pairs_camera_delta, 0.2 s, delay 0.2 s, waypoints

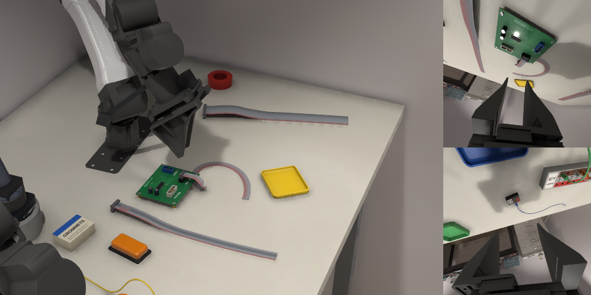R -158 279 862, 56 70 45, 30 -67 68, 75. L -73 -1 1308, 54 80 28, 22 -45 86, 35. Camera 834, 0 -82 -57

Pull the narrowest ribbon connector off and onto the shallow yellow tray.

L: position x=-12 y=+13 z=+19 rotation rx=+5.7 ry=+10.3 rz=+2.0
